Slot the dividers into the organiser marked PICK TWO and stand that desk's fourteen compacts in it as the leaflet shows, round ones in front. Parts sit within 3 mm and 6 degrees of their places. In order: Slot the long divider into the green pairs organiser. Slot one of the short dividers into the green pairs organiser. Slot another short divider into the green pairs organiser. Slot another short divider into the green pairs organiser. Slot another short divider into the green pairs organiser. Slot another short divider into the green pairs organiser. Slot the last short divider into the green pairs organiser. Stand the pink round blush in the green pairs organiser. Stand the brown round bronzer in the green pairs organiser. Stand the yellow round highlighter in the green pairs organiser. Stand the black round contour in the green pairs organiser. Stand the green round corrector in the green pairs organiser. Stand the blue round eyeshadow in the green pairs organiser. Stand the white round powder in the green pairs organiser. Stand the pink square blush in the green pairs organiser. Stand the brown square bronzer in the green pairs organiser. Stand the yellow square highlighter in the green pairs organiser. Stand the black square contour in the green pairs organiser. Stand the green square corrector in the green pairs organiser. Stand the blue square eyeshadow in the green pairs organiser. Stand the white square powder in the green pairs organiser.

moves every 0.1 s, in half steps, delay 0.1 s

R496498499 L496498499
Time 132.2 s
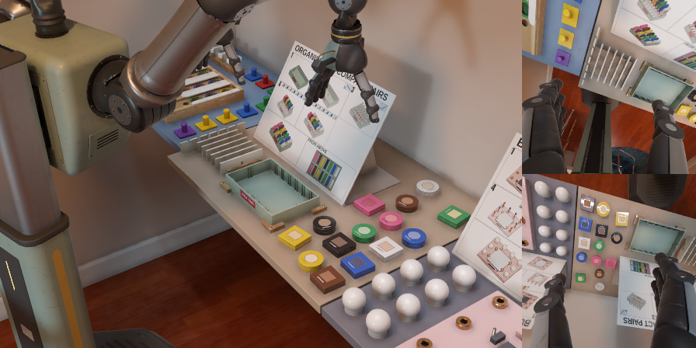C534 R539672572499600500423500564126t500425645i523574647m500574647r477574647e485591519 L468693662500600501577500436126t500576645i523426647m500426647r477426647e395602678

R496492499 L496494499
R496480499e503482505 L498480499e502484499
R498464501e503466503 L498464501e504466499
R496450501e503456505 L496450499e502456499
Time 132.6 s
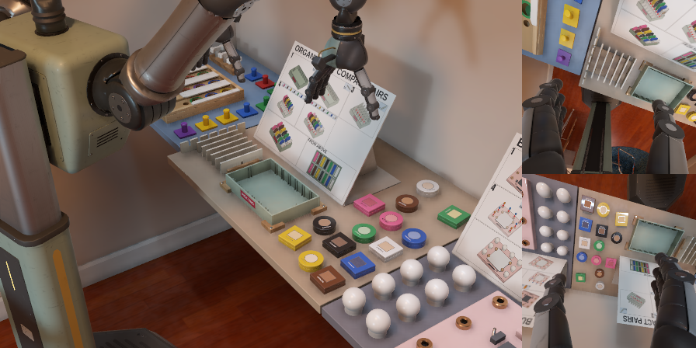C534 R539669572499600500423499564126t500425645i523574647m500574647r477574647e484589520 L469690662500600500577500436126t500576645i523426647m500426647r477426647e395601678

R496448499e500456506 L496448499e501456496
R496452499e500458506 L496452499e503458497
R496456499e503458505 L496458501e502460499
R498456501e503458505 L498458499e504460499
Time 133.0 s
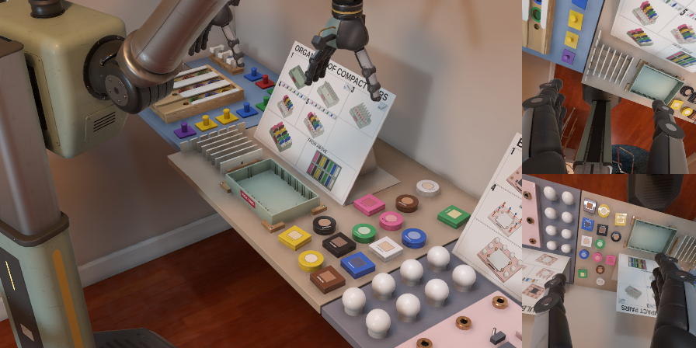C534 R539659572499600500423500564126t500425645i523574647m500574647r477574647e484579520 L468679662500600501577500436126t500576645i523426647m500426647r477426647e395591678

R498458501e505460504 L498460499e504462499
R496468499e508464500 L496468499e506466502
R496484499e509480498 Le505480504
Re506494502 L496496499
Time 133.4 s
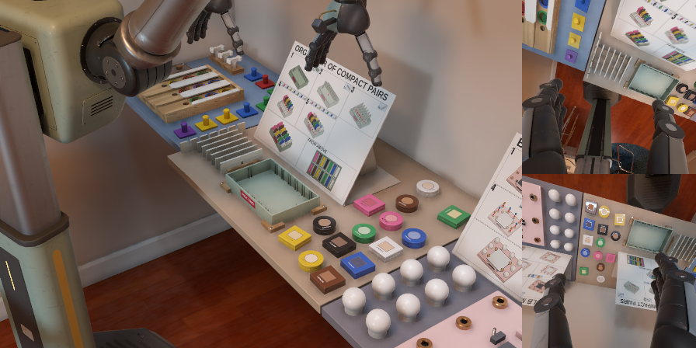C534 R539651572499600500423499564126t500425645i523574647m500574647r477574647e484571520 L468672662500600501577500436126t500576645i523426647m500426647r477426647e395582678

hold
L498496501
hold
L494498500t500498500i500502500m500502500r500502500
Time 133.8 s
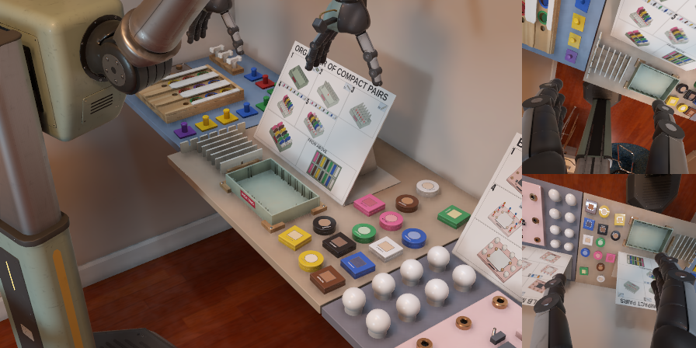C534 R539651573499600500423499564126t500425645i523574647m500574647r477574647e485570519 L469672662500600501577500436126t500576645i523426647m500426647r477426647e395582678

L484502506t500495500i500505500m500505500r500505500
L469506516t500492500i500508500m500508500r500508500
L441514531t500490500i500509500m500509500r500509500
L419520546t500490500i500510500m500510500r500510500
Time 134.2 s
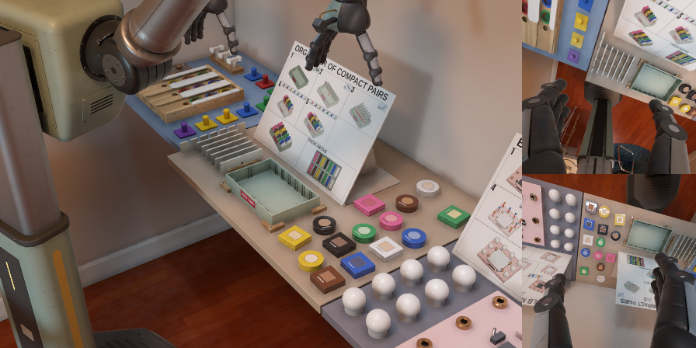C534 R540651572499600500423499564126t500425645i523574647m500574647r477574647e485570519 L464673665500600501577500436119t500569645i523433647m500433647r477433647e393582681

L409522551t500491500i500511500m500511500r500511500
L407524551t500493500i500511500m500511500r500511500
L409524549t500494500i500511500m500511500r500511500
L410524548t500494500i500511500m500511500r500511500
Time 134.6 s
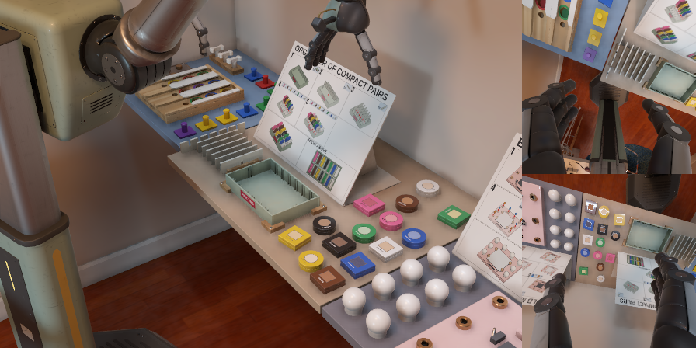C534 R539651573499600500423499564126t500425645i523574647m500574647r477574647e485570519 L445679676500600500577500436096t500559646i523446647m500446647r477446647e377583693

L410524548t500493500i500511500m500511500r500511500e421510532
R496498499 L409524549t500492499i500511500m500511500r500511500
L411522550t500491499i500512500m500512500r500512500
L409524551t500490500i500512500m500512500r500512500
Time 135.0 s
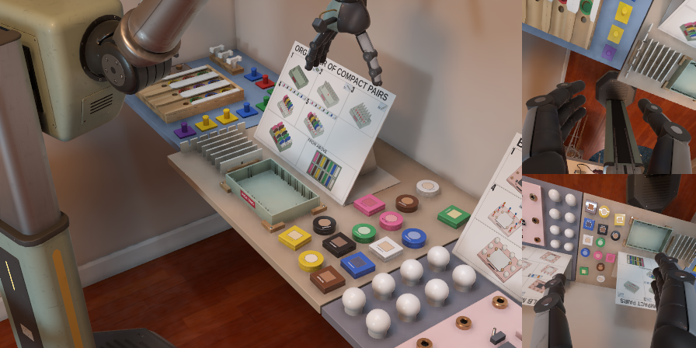C534 R539651572499600500423499564126t500425645i523574647m500574647r477574647e485570519 L426684686500600500577500436076t500552645i523459647m500459647r477459647e358586700

L411524550t500490500i500512500m500512500r500512500
L409526549t500490500i500512500m500512500r500512500e411524513
L409524549t500490500i500512500m500512500r500512500e411526506
L412524546t500490500i500512500m500512500r500512500e414530503
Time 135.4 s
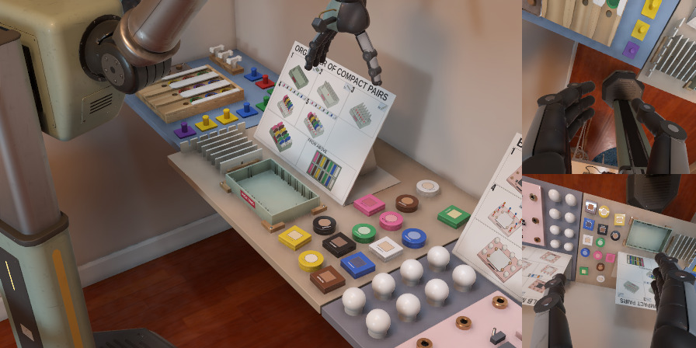C534 R539651573499600500423499564126t500425645i523574647m500574647r477574647e485570519 L407690697500600500577500436051t500542645i523473647m500473647r477473647e339592705

L425520539t500489500i500512500m500512500r500512500
L441514531t500488500i500506500m500506500r500506500
L461510520t500487500i500505500m500505500r500505500
L474506511t500487500
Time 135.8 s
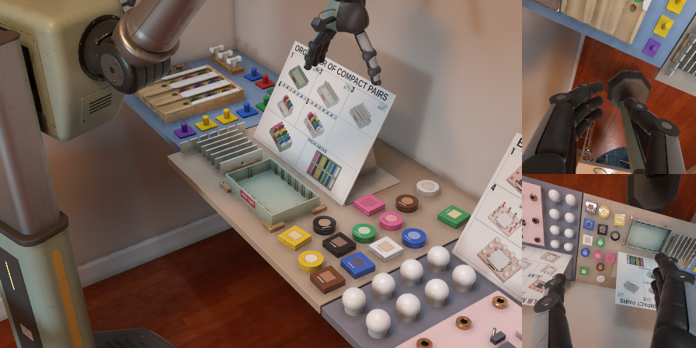C534 R539651573499600500423500564126t500425645i523574647m500574647r477574647e485570519 L392694705500600500577500436028t500530645i523484647m500484647r477484647e322598705

L486502506t500487500
L493500502t500496499i500503499m500503499r500503499
Lt500490496i500507498m500507498r500507498
Lt500497500i500501500m500501500r500501500
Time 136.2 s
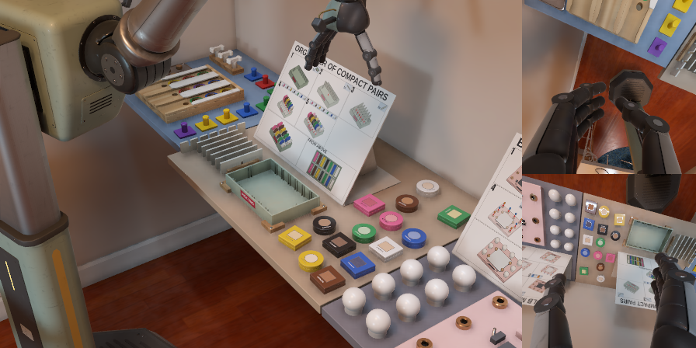C534 R539651573499600500423499564126t500425645i523574647m500574647r477574647e485570520 L389695707500600500577500436014t500518645i523487647m500487647r477487647e319600704

L498498499t500496499i500501499m500501499r500501499
Lt500492498i500502499m500502499r500502499
L498498499501500498500t500500501i500498500m500498500r500498500
Li500497501m500497501r500497501
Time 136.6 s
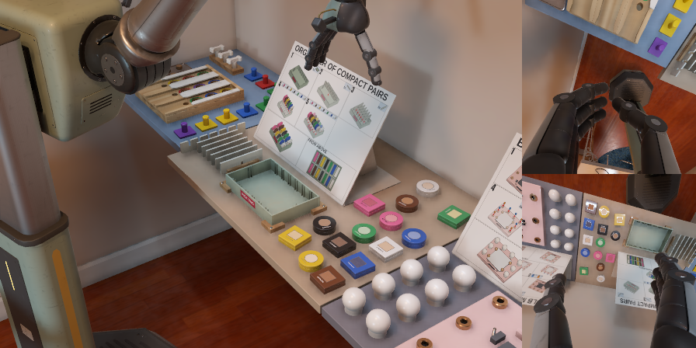C534 R539651573499600500423500564126t500425645i523574647m500574647r477574647e485570519 L389695707500600500577500436004t500512643i523490646m500490646r477490646e319600704

B500497497
B500488486
B500473471
L506496491 B500460457
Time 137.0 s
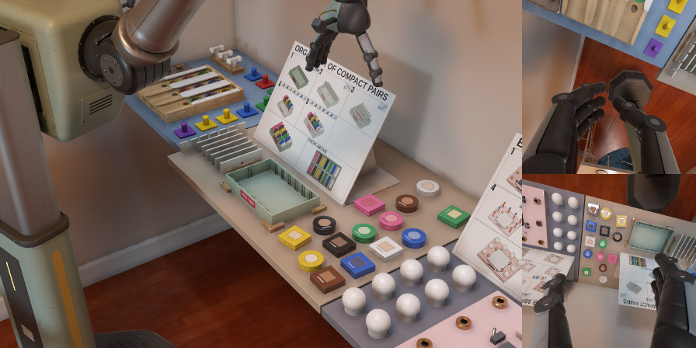C534 R540650567500600499425500566126t500425645i523574647m500574647r477574647e485570516 L394695705501600500575499434010t500514645i523487647m500487647r477487647e322601704

B500450447
B499446442
B499444441
B499450446
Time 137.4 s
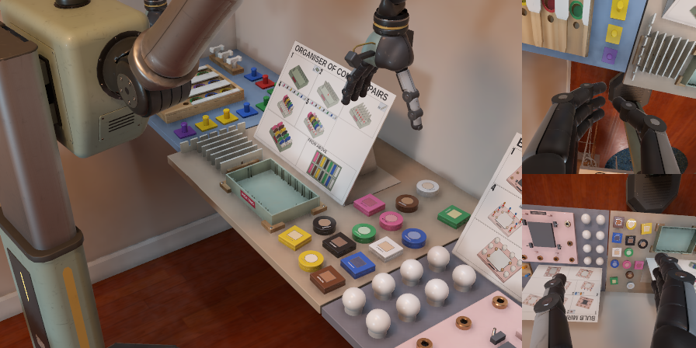C534 R555652525499600500437499578126t500425645i523574647m500574647r477574647e490570488 L433694685500600500563500422010t500514645i523487647m500487647r477487647e357600698

B499459455
B499472469
B500485484
hold
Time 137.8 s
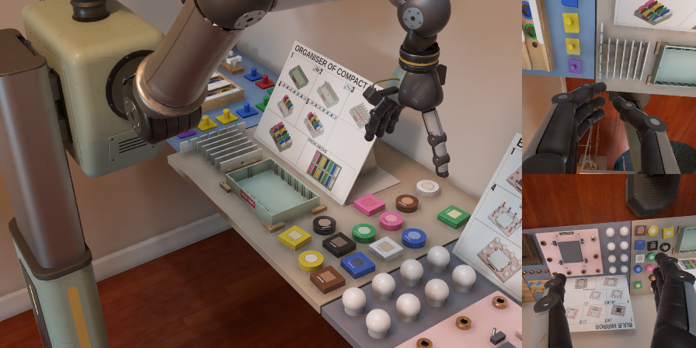C534 R558652493499600501446499584126t500425645i523574647m500574647r477574647e490570461 L457694667500600501554501416010t500515645i523487647m500487647r477487647e386601688

hold
hold
hold
hold
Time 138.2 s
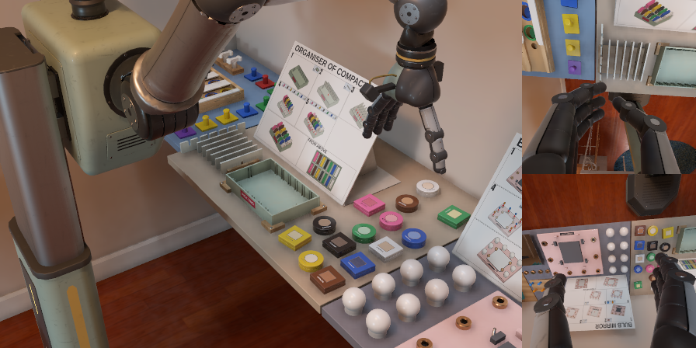C534 R558651496499600500446500584126t500425645i523574647m500574647r477574647e490570461 L456695669501600500554500416010t500515645i523487647m500487647r477487647e388601687

hold
hold
hold
hold
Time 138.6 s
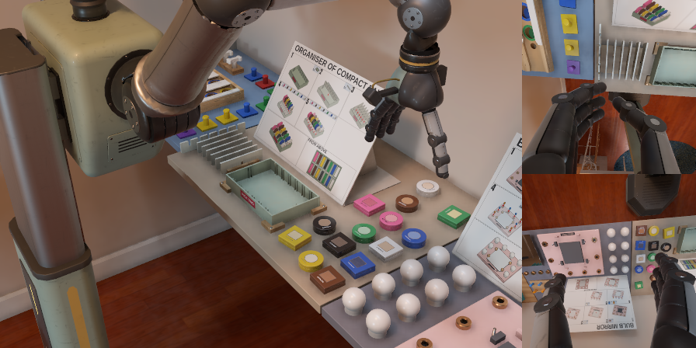C534 R558651494499600500447499585126t500425645i523574647m500574647r477574647e490570460 L457694667501600500553500415010t500515645i523487647m500487647r477487647e388601687

hold
E512502
E538505
E571509
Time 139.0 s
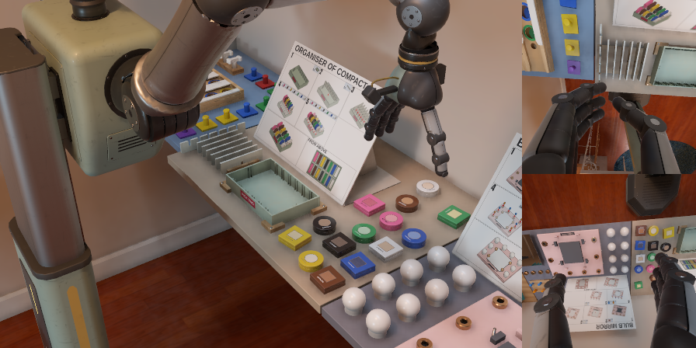C534 R558651494499600500447500585126t500425645i523574647m500574647r477574647e490570460 L456695668501600500554500416010t500515645i523487647m500487647r477487647e388601687

E598512
E608513
E597512
E567508
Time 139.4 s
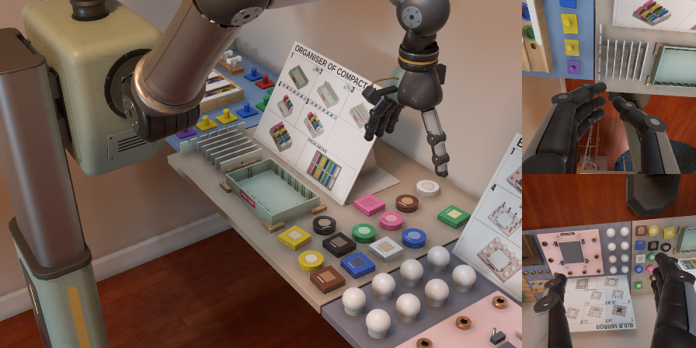C534 R558651494499600500447500585126t500425645i523574647m500574647r477574647e490570460 L456695668501600500554500416010t500515645i523487647m500487647r477487647e388601687

hold
hold
hold
hold
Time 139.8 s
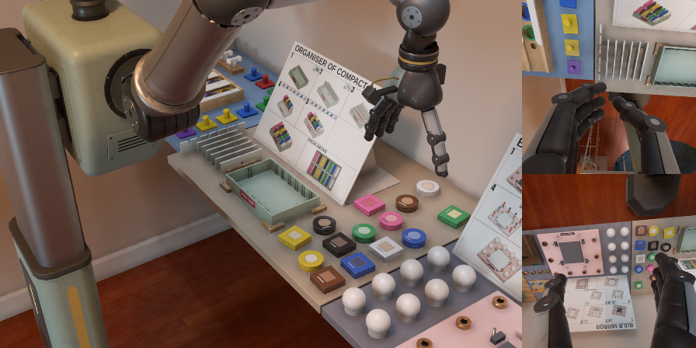C534 R558651494499600500447500585126t500425645i523574647m500574647r477574647e490570460 L456695668501600500554500416010t500515645i523487647m500487647r477487647e388601687

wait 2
L501516506
L505536515
L510564525498500499500
L514586535497500498500e522554518
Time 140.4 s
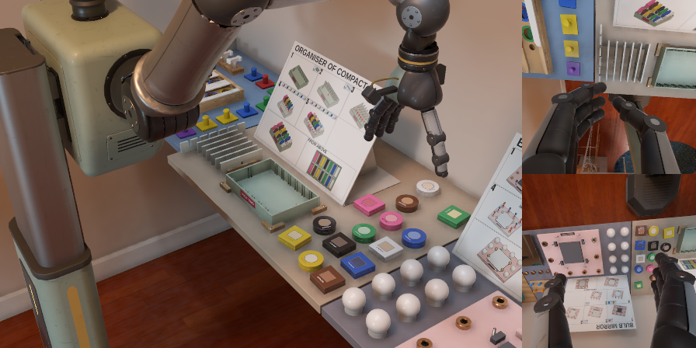C534 R558651494499600500447500585126t500425645i523574647m500574647r477574647e490570460 L457698669501600500554500416010t500515645i523487647m500487647r477487647e389602688

L515598540e521572523
L513598539e518578521
L512600533498498499500e518576516
L511598528498498496500e517574511
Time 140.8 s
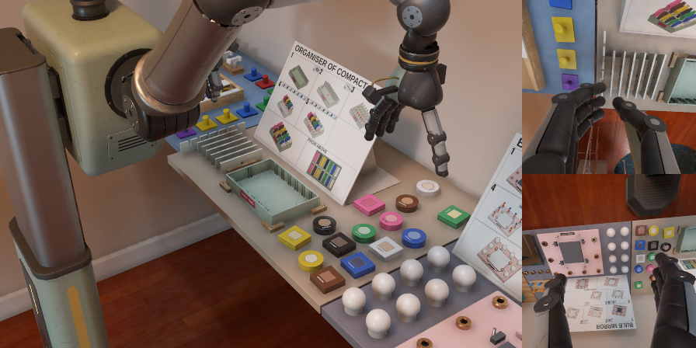C534 R558651495499600500447500585126t500425645i523574647m500574647r477574647e490570460 L461719677501600498553498416010t500515645i523487647m500487647r477487647e394616692

L507578519499500497500e512554507
L501558510e515534502
L501536503
L500520500
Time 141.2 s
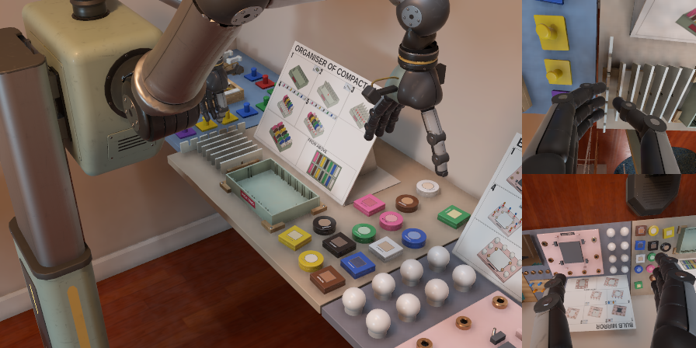C534 R558651495499600500447500584126t500425645i523574647m500574647r477574647e490570460 L462737682501600497554497416010t500515645i523487647m500487647r477487647e398628694

L498508499
L498504499e496508502
Le493514503
hold
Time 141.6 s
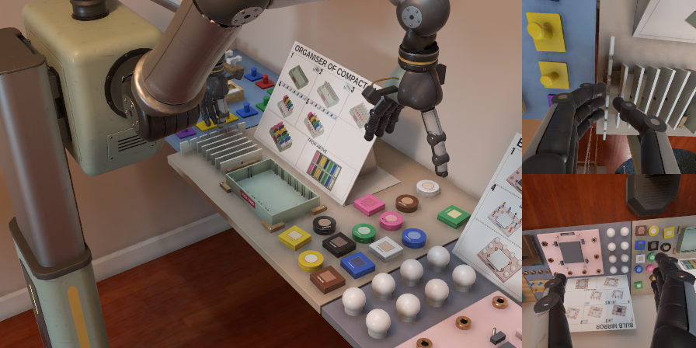C534 R558651494499600500447499585126t500425645i523574647m500574647r477574647e490570460 L463740682502600497554497416010t500515645i523487647m500487647r477487647e398630694

hold
hold
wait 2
L497498498
hold
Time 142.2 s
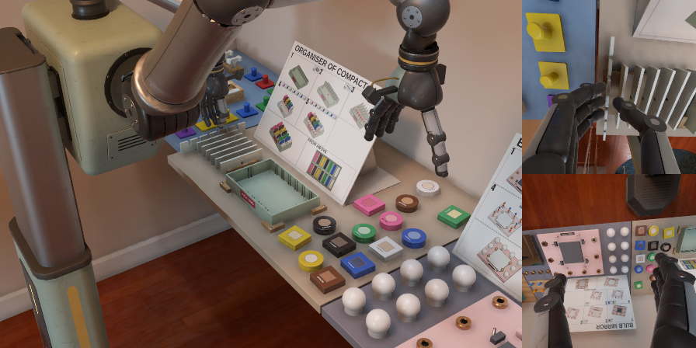C534 R558651494499600500447500585126t500425645i523574647m500574647r477574647e490570460 L463740682502600497554497416010t500515645i523487647m500487647r477487647e397631694

hold
L498498499
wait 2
L484510492
L471520486
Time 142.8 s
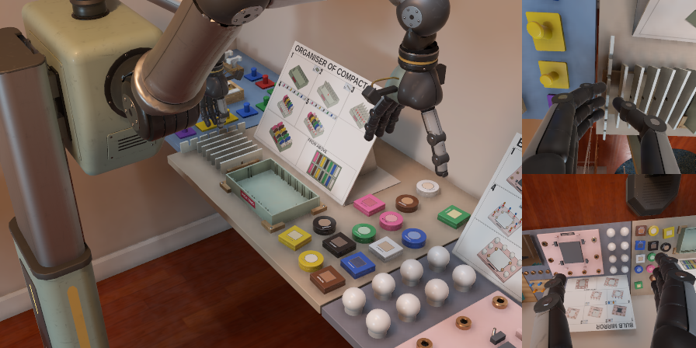C534 R558651494499600500447500585126t500425645i523574647m500574647r477574647e490570460 L462740682502600498554497416010t500515645i523487647m500487647r477487647e397631694

L475524491
L489522498
L497520501
L496516502
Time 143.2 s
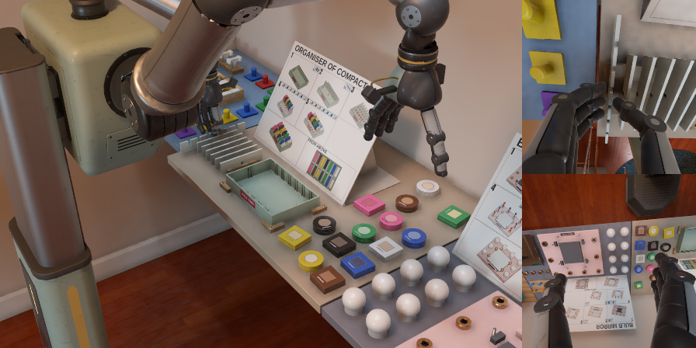C534 R558651494499600500447500585126t500425645i523574647m500574647r477574647e490570460 L458745680502600497554497416010t500515645i523487647m500487647r477487647e395633694

L498510503
L496504502
hold
L498500499
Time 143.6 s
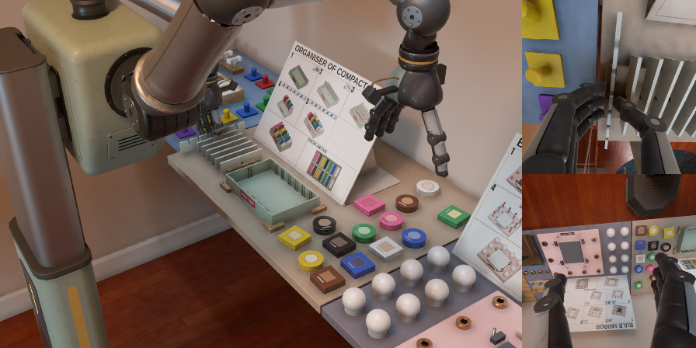C534 R558651494499600500447500585126t500425645i523574647m500574647r477574647e490570460 L458747681502600497554497416010t500515645i523487647m500487647r477487647e395635694

hold
hold
Lt500499500i500501500m500501500r500501500
Lt500496500i500504500m500504500r500504500
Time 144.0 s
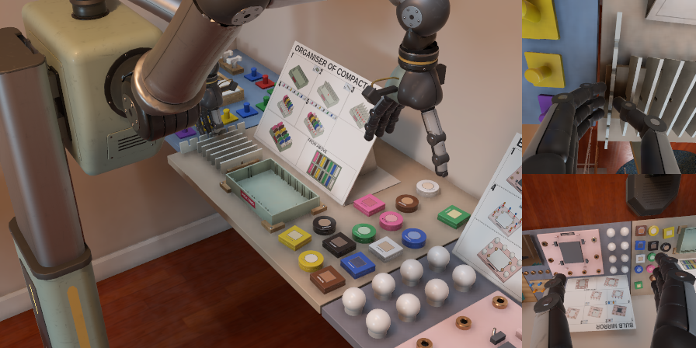C534 R558651494499600500447500585126t500425645i523574647m500574647r477574647e490570460 L458747681502600497554497416010t500515645i523487647m500487647r477487647e396635694

Lt500495500i500505500m500505500r500505500
Lt500495500i500505500m500505500r500505500
L498498499t500500499i500505500m500505500r500505500
Lt500497499i500501500m500501500r500501500
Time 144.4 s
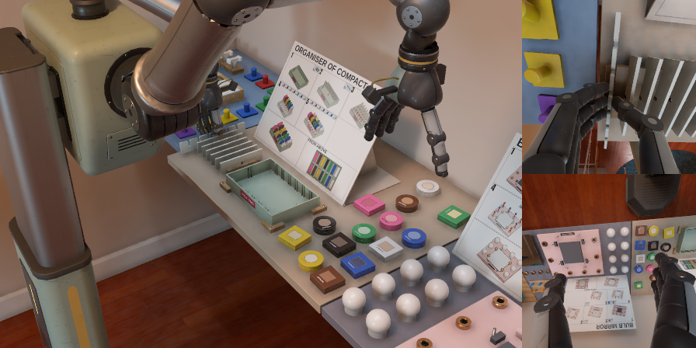C534 R558651494499600500447500585126t500425645i523574647m500574647r477574647e490570460 L458747681502600497554497416003t500512646i523491647m500491647r477491647e396635694

Lt500487494i500505497m500505497r500505497
Lt500477488i500510495m500510495r500510495
Lt500473484i500513493m500513493r500513493
L498500499t500475486
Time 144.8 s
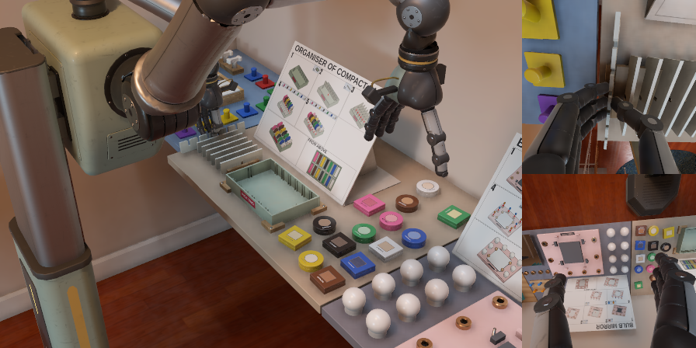C534 R558651494499600500447500585126t500425645i523574647m500574647r477574647e490570460 L458747681502600497554497416000t500510644i523493646m500493646r477493646e396635694

L499500497i500513494m500513494r500513494
hold
L499500497
L499500497
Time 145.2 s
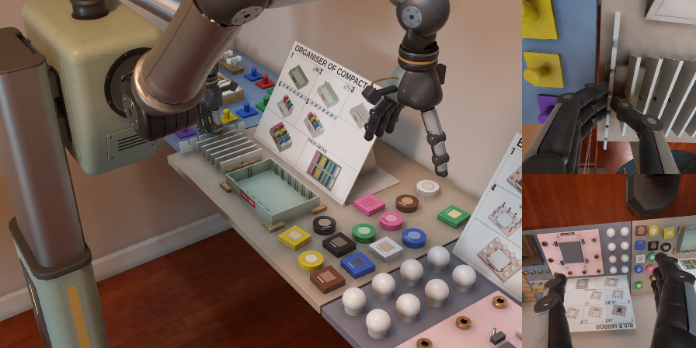C534 R558651494499600500447500585126t500425645i523574647m500574647r477574647e490570460 L458747680502600497554497416000t500509644i523493646m500493646r477493646e396635694

L499500497
hold
hold
L498482499
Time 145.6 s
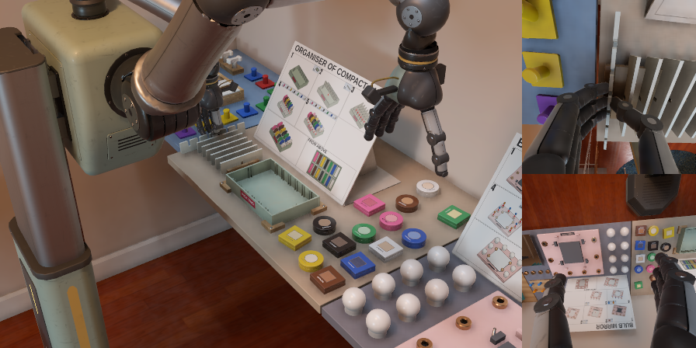C534 R558651494499600500447500585126t500425645i523574647m500574647r477574647e490570460 L458748680502600498554497416000t500509644i523493646m500493646r477493646e396635694

L498460499
L500440496498498499500
L500434493
L504450490500494500500
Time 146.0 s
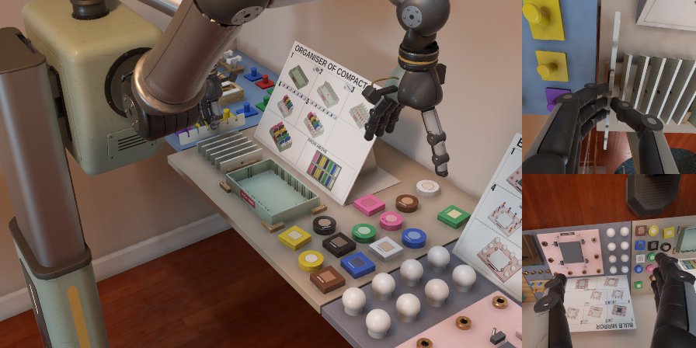C534 R558651494499600500447500585126t500425645i523574647m500574647r477574647e490570460 L459738680502600497555496416000t500509644i523493646m500493646r477493646e393632694

L510470485501488503500
L516486470500480504500
L525494457500472504500
L530498448500468504500
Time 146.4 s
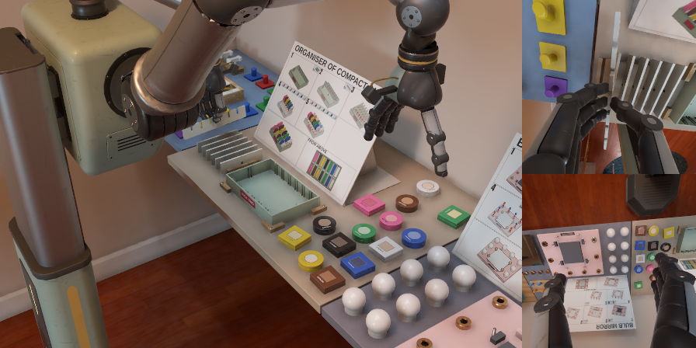C534 R558651494499600500447500585126t500425645i523574647m500574647r477574647e490570460 L462733675501600497564497423000t500509644i523493646m500493646r477493646e395629694

L533498443501464503500
L533496443499462502500e558500489
L532496442498462503500e558496489
L532498442498464503500
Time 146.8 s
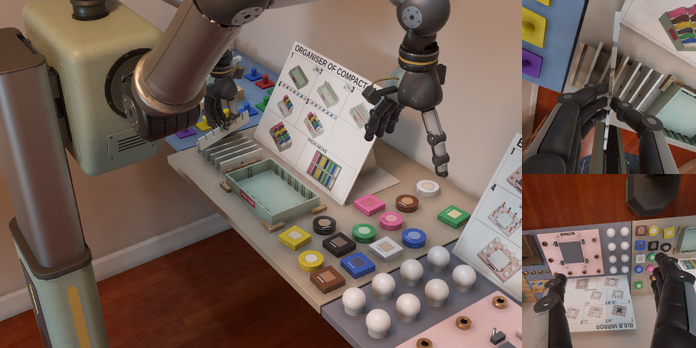C534 R558651494499600500447500585126t500425645i523574647m500574647r477574647e490570460 L469732663499600497582499443000t500509644i523493646m500493646r477493646e407630693

L533498443500464504500
L535498444500462504500
L532498445498462503500
L530498444499462502500
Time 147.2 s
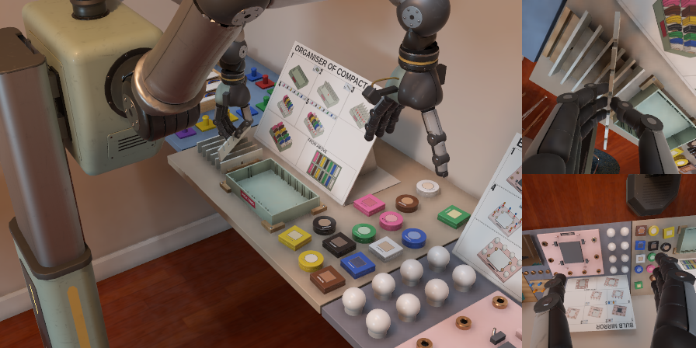C534 R558651494499600500447500585126t500425645i523574647m500574647r477574647e490570460 L477732650497600495595501468000t500509644i523493646m500493646r477493646e420631689

L533498443501462503500e563494471
L533498443500464504500e565484467
L532496445498464503500e555494468
L532496445498462503500e550508470
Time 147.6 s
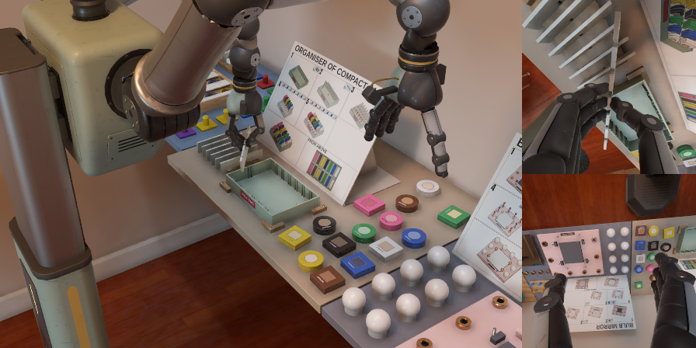C534 R558651494499600500447500585126t500425645i523574647m500574647r477574647e490570460 L484732638496600494600504495000t500509644i523493646m500493646r477493646e433630684

L532498445500462504500e551512471
L532498445501464503500e550512465
L530500444499464502500e547500463
L530498444498462503500e547488463
